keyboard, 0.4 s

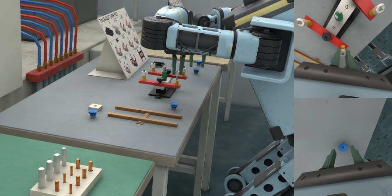R 274 533 2091, 0 100 -1, 100 0 8, 46. L 148 464 1695, -1 100 -1, 99 1 15, 17. Base. Camera 581, 2 32 95, 100 -6 0

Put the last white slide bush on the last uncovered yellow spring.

R> d1 f21 L> f16 x7
